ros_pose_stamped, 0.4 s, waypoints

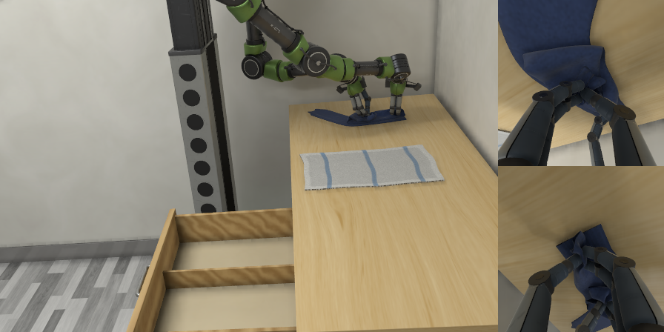R 604 167 810, -5 19 -98, -15 -97 -19, 0, tips 0 -6 145, 12 9 146, -12 9 146. L 490 146 813, 32 -6 -95, 50 86 11, 0, tips 0 8 145, 12 -4 146, -12 -4 147. Base. Camera 455 -1902 1597, -19 88 -43, 98 17 -10
right_pose: {position: {x: 0.6039, y: 0.1670, z: 0.8099}, orientation: {x: -0.992, y: 0.073, z: 0.031, w: 0.095}}
right_gripper: {position: 0.0000}
right_thumb: {thumb_x: 0.0000, thumb_y: -0.0061, thumb_z: 0.1450}
right_index: {index_x: 0.0115, index_y: 0.0089, index_z: 0.1461}
right_middle: {middle_x: -0.0115, middle_y: 0.0091, middle_z: 0.1461}
left_pose: {position: {x: 0.4905, y: 0.1458, z: 0.8126}, orientation: {x: 0.264, y: 0.950, z: 0.012, w: 0.164}}
left_gripper: {position: 0.0000}
left_thumb: {thumb_x: 0.0000, thumb_y: 0.0083, thumb_z: 0.1451}
left_index: {index_x: 0.0115, index_y: -0.0036, index_z: 0.1465}
left_middle: {middle_x: -0.0115, middle_y: -0.0041, middle_z: 0.1465}
base: {forward: 0.0000, left: 0.0000, turn_left: 0.000}

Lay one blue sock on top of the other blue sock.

right_pose: {position: {x: 0.6042, y: 0.1668, z: 0.8097}, orientation: {x: -0.992, y: 0.073, z: 0.031, w: 0.095}}
right_gripper: {position: 0.0004}
right_thumb: {thumb_x: 0.0000, thumb_y: 0.0101, thumb_z: 0.1362}
right_index: {index_x: 0.0115, index_y: -0.0045, index_z: 0.1405}
right_middle: {middle_x: -0.0115, middle_y: -0.0030, middle_z: 0.1409}
left_pose: {position: {x: 0.4906, y: 0.1457, z: 0.8126}, orientation: {x: 0.264, y: 0.950, z: 0.012, w: 0.164}}
left_gripper: {position: 0.0241}
left_thumb: {thumb_x: 0.0000, thumb_y: 0.0303, thumb_z: 0.1460}
left_index: {index_x: 0.0115, index_y: -0.0277, index_z: 0.1475}
left_middle: {middle_x: -0.0115, middle_y: -0.0282, middle_z: 0.1475}
base: {forward: 0.0001, left: 0.0001, turn_left: 0.000}
